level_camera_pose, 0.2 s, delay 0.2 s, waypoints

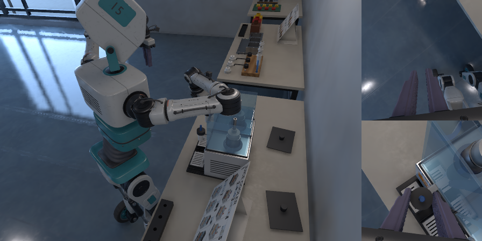R 93 829 1080, 30 94 17, 48 0 -88, 41. L -240 710 1426, 0 100 -1, 65 0 -76, 16. Base. Camera 1809, -4 63 77, 100 6 0
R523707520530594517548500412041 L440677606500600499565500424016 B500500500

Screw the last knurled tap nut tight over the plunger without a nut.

R523707520530594517549500413047 L440677606500600498565499424016
